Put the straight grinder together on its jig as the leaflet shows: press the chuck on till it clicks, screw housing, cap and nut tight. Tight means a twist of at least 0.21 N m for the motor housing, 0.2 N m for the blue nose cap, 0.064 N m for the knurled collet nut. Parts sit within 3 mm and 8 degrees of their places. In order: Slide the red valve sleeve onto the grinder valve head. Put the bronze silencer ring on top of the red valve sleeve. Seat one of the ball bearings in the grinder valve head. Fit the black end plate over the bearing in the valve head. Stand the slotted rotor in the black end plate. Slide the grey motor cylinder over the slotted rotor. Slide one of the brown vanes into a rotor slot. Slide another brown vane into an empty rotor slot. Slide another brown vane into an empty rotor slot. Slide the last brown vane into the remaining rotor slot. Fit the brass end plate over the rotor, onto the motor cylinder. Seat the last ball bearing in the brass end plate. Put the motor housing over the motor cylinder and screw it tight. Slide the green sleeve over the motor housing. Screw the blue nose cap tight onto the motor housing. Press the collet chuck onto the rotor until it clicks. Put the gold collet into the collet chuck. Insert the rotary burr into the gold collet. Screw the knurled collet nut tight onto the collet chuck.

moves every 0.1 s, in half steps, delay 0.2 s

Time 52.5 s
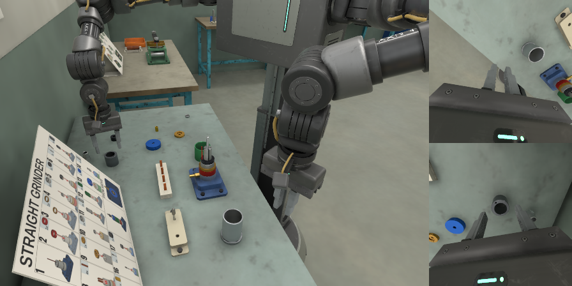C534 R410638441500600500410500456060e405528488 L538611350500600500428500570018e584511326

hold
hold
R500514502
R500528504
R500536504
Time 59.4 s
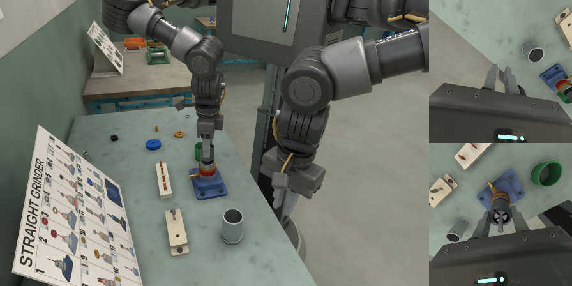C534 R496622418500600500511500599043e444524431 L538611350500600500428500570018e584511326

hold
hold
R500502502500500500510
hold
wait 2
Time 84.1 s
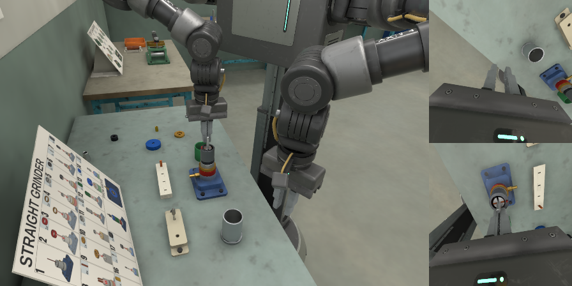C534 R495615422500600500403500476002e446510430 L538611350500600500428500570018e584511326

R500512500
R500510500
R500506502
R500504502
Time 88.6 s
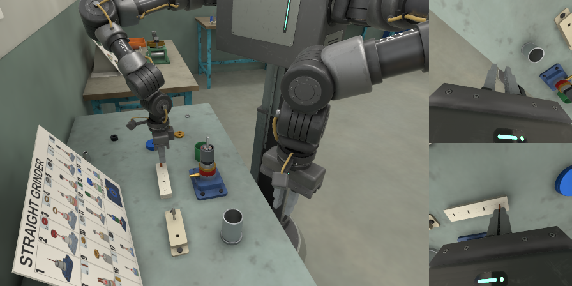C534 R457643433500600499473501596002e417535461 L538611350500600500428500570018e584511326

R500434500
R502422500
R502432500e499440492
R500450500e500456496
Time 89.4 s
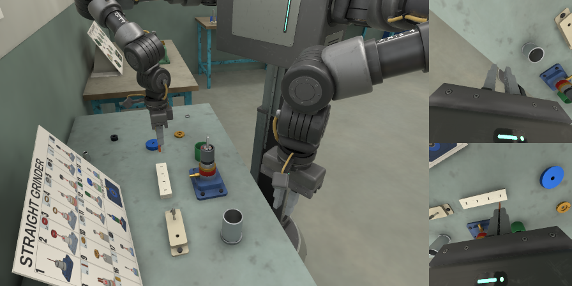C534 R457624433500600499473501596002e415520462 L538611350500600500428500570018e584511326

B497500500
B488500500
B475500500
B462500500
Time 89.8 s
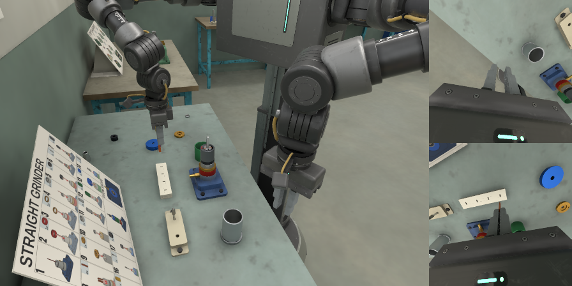C534 R458625434500600500473500596002e416521463 L538611351500600500428500570018e585511328

B451500499
B444500499
B439500499
B437500499
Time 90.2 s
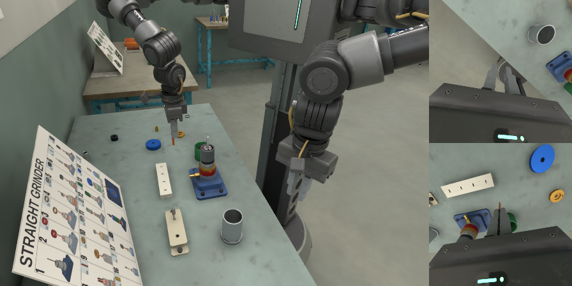C534 R472624449500600499474501596002e430521477 L552611366500600500428500570018e599511342

B438500499
B442500500
B449500500
B459500500
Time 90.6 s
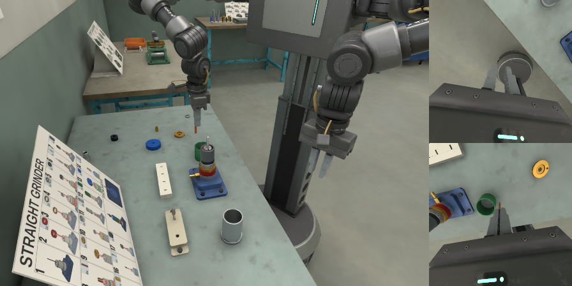C534 R490624468500600499474501597002e448521497 L570611385500600500428500570018e616511361

B471500499
R494504494502500500500 B484500500
hold
hold
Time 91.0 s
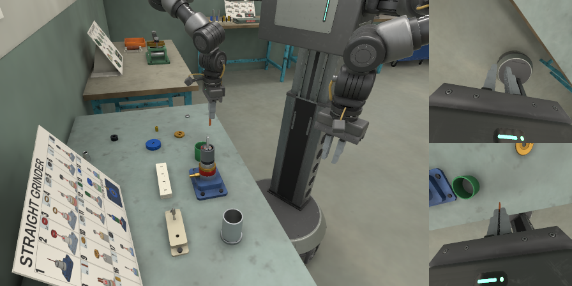C534 R500624478500600499474501597002e457521506 L580610395500600500428500570018e626511370

hold
hold
hold
R500486480500516500500
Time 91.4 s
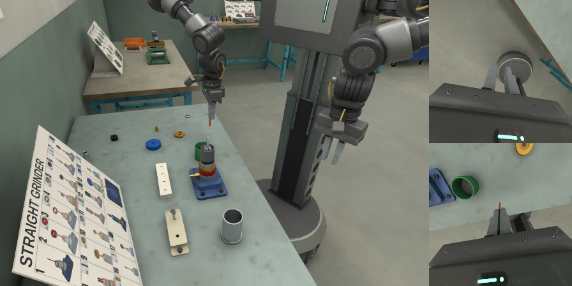C534 R499625478500600500474500597002e457521506 L579611394500600500428500570018e626511370

R498474452500536500500
R498460420500556500500
R498450400500570500500
R499442390500578500500
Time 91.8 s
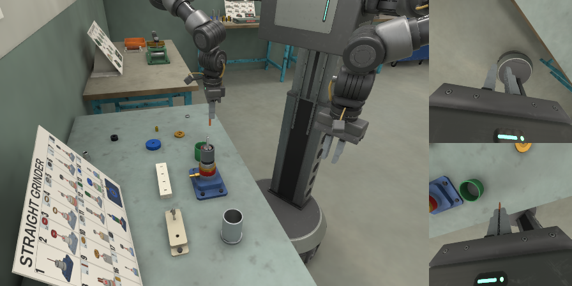C534 R499620469500600500496500600002e459518502 L579611395500600500428500570018e626511370

R499440390500582500500
R499438388500582500500e546470446
R499440388500582500500e556472441
R499440388500582500500e565462439
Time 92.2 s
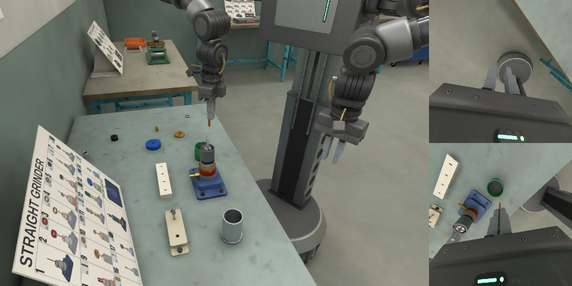C534 R498608447500600501550499587002e467512492 L579611395500600500428500570018e626511370

R497442388500582502500e573462438
R497446390498580502500e581472437
R498458400500574502500e587486439
R499490434498550500500e565500457
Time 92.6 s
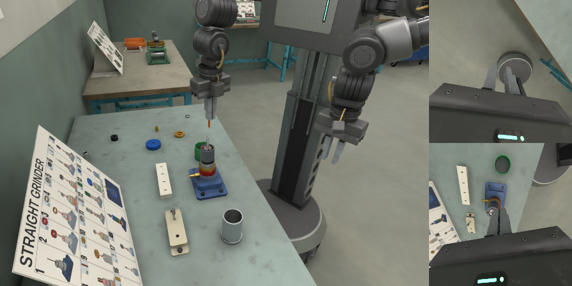C534 R498597424500600501589500546002e482505479 L579611394500600500428500570018e625511370

R499522468498524500500e532520477
R497528492
hold
hold
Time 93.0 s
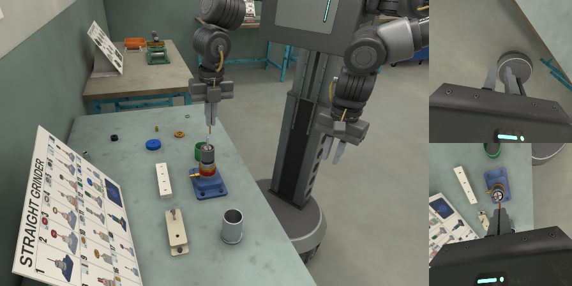C534 R498597415500600501597500524002e491508473 L579611394500600500428500570018e626511370

hold
hold
hold
R496506496
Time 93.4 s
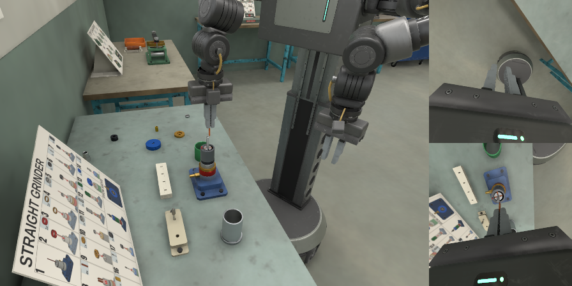C534 R498598415500600500597500524002e491508473 L579611395500600500428500570018e625511370

R493516493
R496532494
R500542498
R500544500
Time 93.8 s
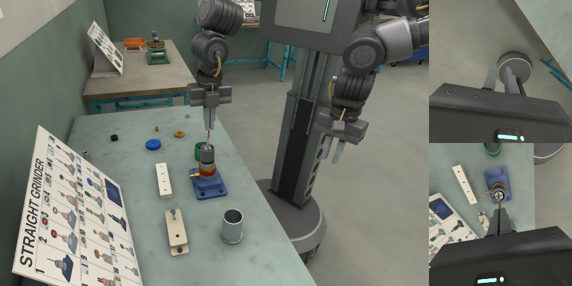C534 R497601414500600500597500524002e492510472 L579611395500600500428500570018e625511370

R500538500
R500522500
R500508500
hold
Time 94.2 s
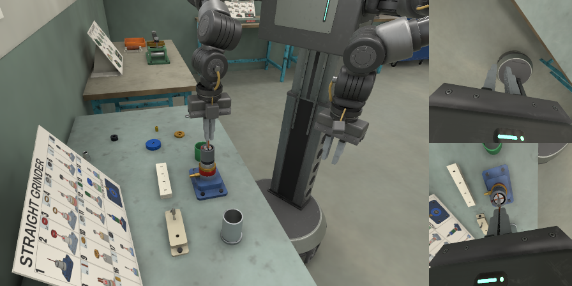C534 R497608414500600500597500524002e493516471 L579611394500600500428500570018e625511370

hold
R500500500
R500504500
R500506500
R500508502
R500508502
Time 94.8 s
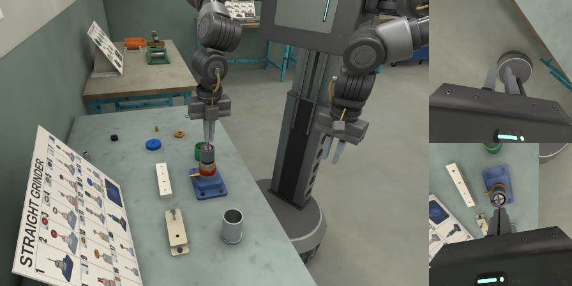C534 R497609414500600500597500524002e493516471 L579611395500600500428500570018e625511370

R500508500
R500508500
R500510502
R500512502
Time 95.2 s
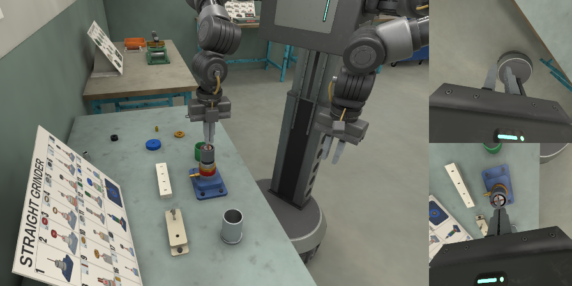C534 R497610414500600500597500524002e494518471 L579611395500600500428500570018e625511370

R500512502
R500512500
R500512500
R500512500
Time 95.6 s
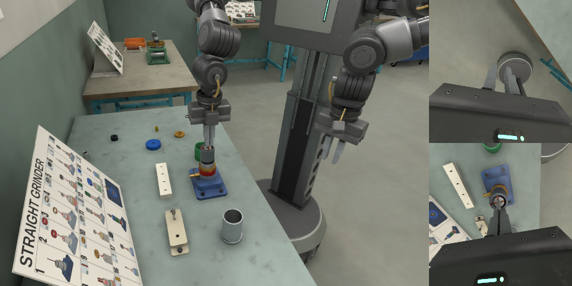C534 R497613414500600500597500524002e494519471 L579611395500600500428500570018e625511370

R500512502
R500512502
R500512500
R500510500
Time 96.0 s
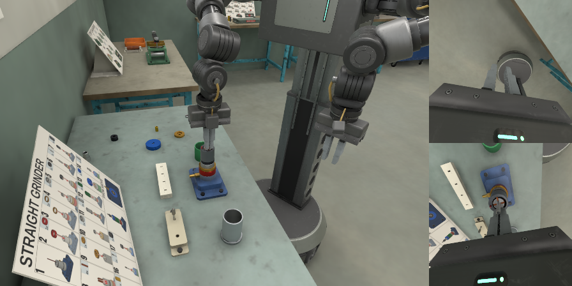C534 R497615414500600500597500524002e494521471 L579611394500600500428500570018e625511370

R500508500
hold
hold
hold
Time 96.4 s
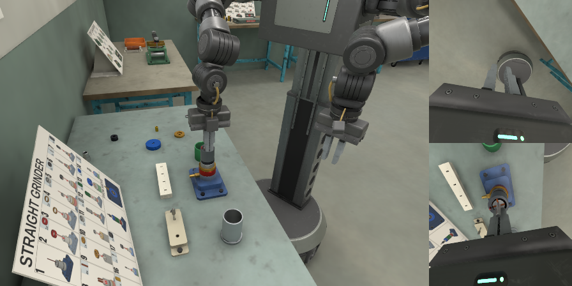C534 R497617414500600500597500524002e495523470 L579611395500600500428500570018e625511370

R500500500500498500512
hold
hold
hold
R500486502
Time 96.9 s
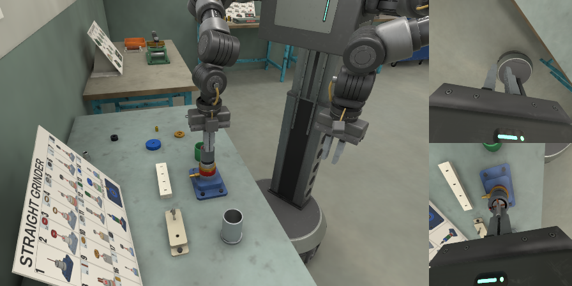C534 R497617414500600500597500525014e495523470 L579611395500600500428500570018e625511370

R500458502
R498428502
R496408506500498500500e481428512
R490418527500486500540
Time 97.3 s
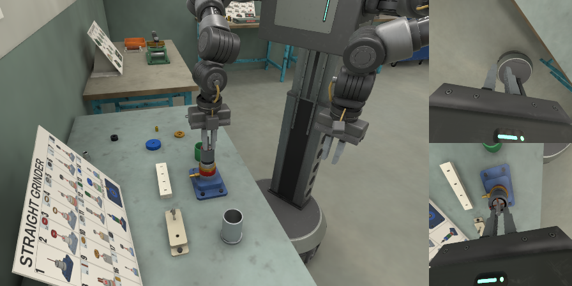C534 R497612414500600500597500525014e493517471 L579611394500600500428500570018e625511370

R475448560500468502540
R461496589500454500540
R454538602502446498540
R454566606502444498526
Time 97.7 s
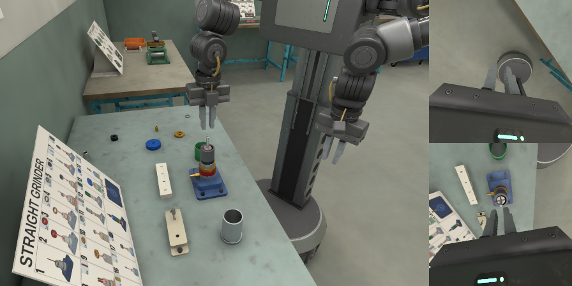C534 R494599422499600500592501538027e481506480 L579611394500600500428500570018e625511370

R458572602500444500500e435518563
R458572602500444500500
R458570602500446500500
R458572604500446500500
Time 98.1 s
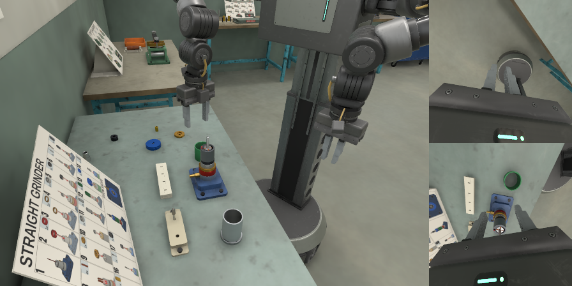C534 R485612443499600500570501571060e466510494 L579611395500600500428500570018e626511370

R456574606500444500500e442558581
R456572604500444500500e445570593
R454570604500446500500e452576600
R456570604500446500500e462564597
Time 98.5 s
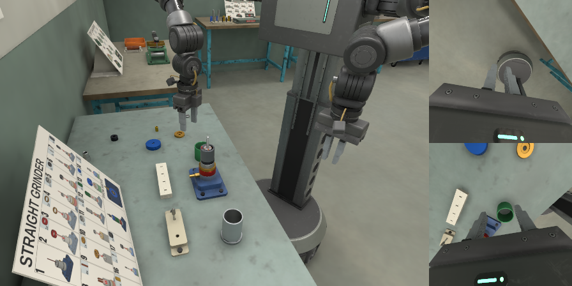C534 R476626463500600500538500592060e455520510 L579611395500600500428500570018e626511370

R458570600500446500500e471558593
R465560585500452502500e480544578
R473544564500464502500e487530561
R483526539500478500500e493520539
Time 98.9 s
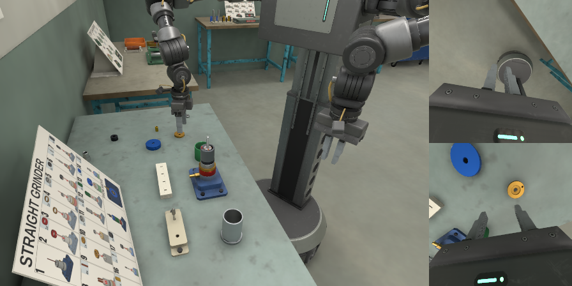C534 R468640484500600500501500600060e448532528 L579611395500600500428500570018e626511370

R491512517
hold
hold
hold
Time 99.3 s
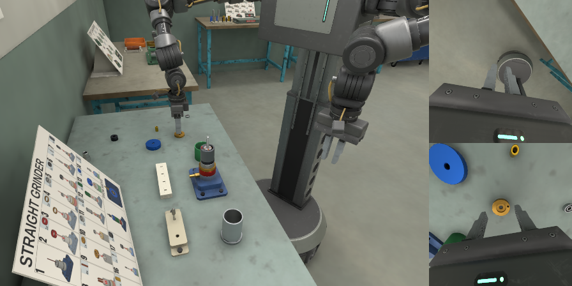C534 R464645491500600500488500599060e448534534 L579611395500600500428500570018e626511370

R502514502
R504530504
R504538504
R502532500
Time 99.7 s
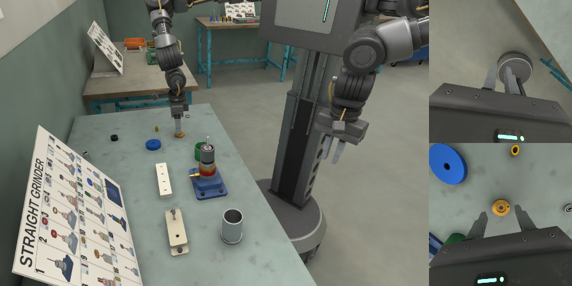C534 R465647491500600500488500599060e448536533 L579611395500600500428500570018e626511370

R500520498
R500508500500500500480
R500502500
hold
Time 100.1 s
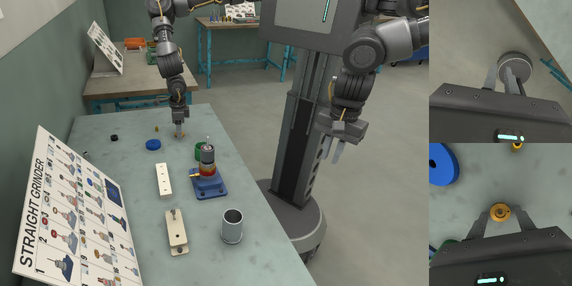C534 R465653491500600500488500599060e449540532 L579611395500600500428500570018e626511370

hold
R500496500
R502474496500496500496
R507450485500490500500
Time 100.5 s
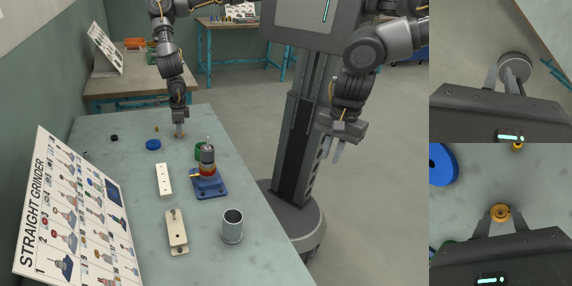C534 R465653491500600500488500599043e449540532 L579611395500600500428500570018e626511370

R518432454500472500500
R532428425500452500500
R543430404500440500500e523446408
R544434398500436502500
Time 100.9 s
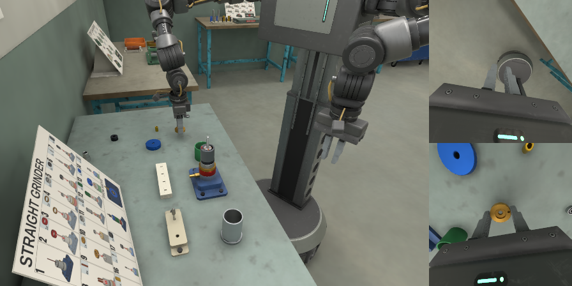C534 R468641483500600500470501595043e449532526 L579611395500600500428500570018e626511370

R544434396500434502500
R544434398500434500500
R544434398500434500500
R544434398500434500500
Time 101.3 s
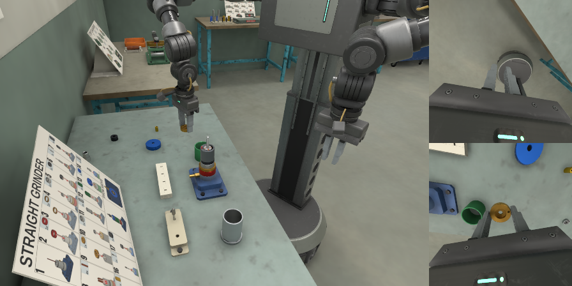C534 R477628462500600500431500572043e456521507 L579611394500600500428500570018e626511370

R544436398500434500500e564446417
R546434396500434500500
R546434396500434500500
R544436398498434500500
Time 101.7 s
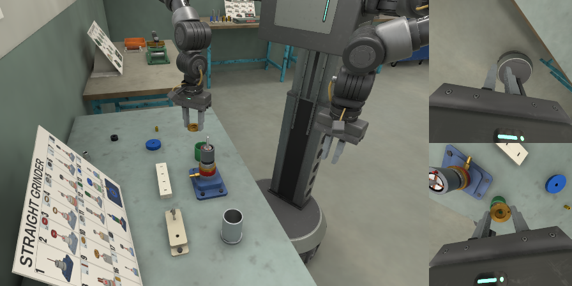C534 R486615442500600500406500534043e469511490 L579611394500600500428500570018e625511370

R542440402498436500500
R539450411498440500500
R527484438500458500500
R512520469500480500500e528528478
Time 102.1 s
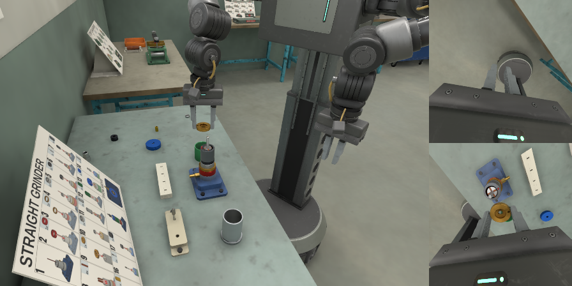C534 R495603422500600500401500489043e486504477 L579611395500600500428500570018e625511370

R503528492e507530491
Re496516500
hold
hold
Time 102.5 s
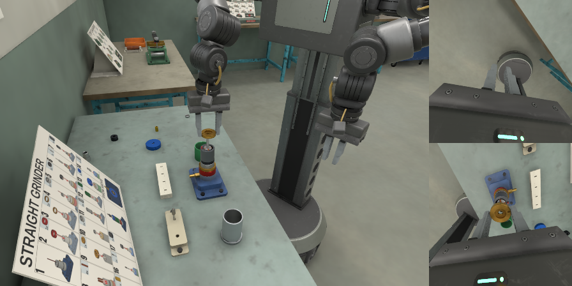C534 R496606417501600500402501480043e490508474 L579611394500600500428500570018e626511370

hold
hold
R498500500
R496504500
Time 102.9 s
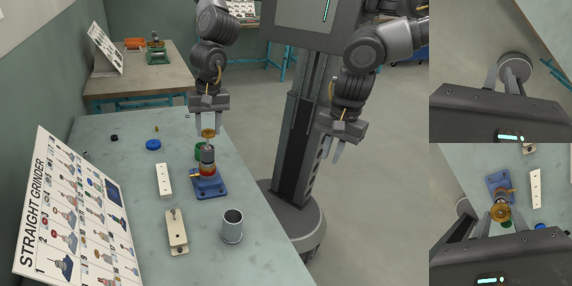C534 R496606418500600500402500480043e489508474 L579611394500600500428500570018e626511370

R498508502
R500510502
R500508500
R500506500
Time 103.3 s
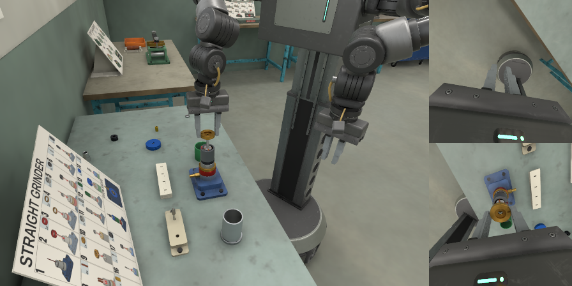C534 R496607418500600500402500480043e489509474 L579611395500600500428500570018e626511370

R500506500
R500508502
R500510502
R500512500
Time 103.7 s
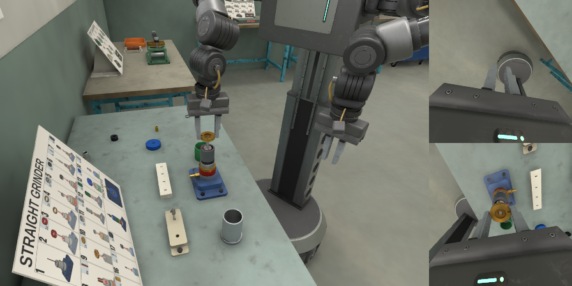C534 R496609418500600500402500480043e490510473 L579611394500600500428500570018e626511370

R500512500
R500512500
R500510500
R500510500
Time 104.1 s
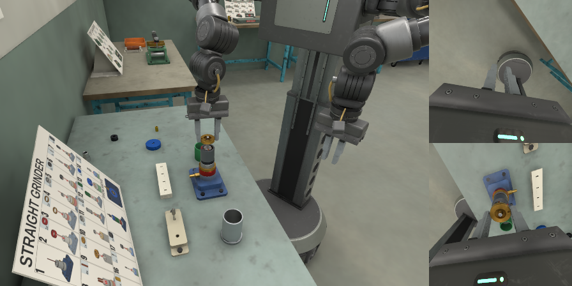C534 R496611418500600500402500480043e490512473 L579611394500600500428500570018e626511370

R500510500
R500512500e500516500
R500512500e496520498
R500512502
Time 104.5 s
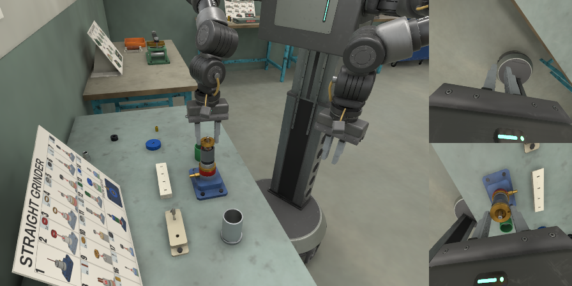C534 R496614418501600500402500480043e490514473 L579611395500600500428500570018e626511370

R500510502
R500510500
R500510500
hold
